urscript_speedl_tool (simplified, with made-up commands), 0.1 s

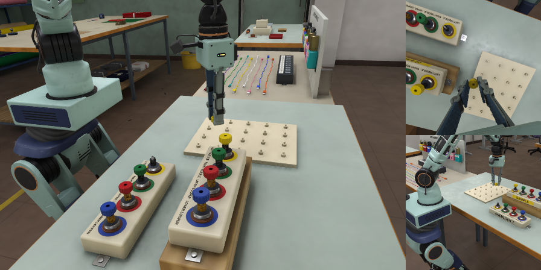R 22 282 663, 1 100 0, -30 1 95, 24. Base. Camera 1277, -2 46 89, 100 3 0

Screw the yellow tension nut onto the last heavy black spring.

speedl(in_tool([0.215, -0.066, -0.023, 0.00, 0.01, 0.69]), a=5)
rq_move(255)
set_base([0.000, 0.000, 0.00])
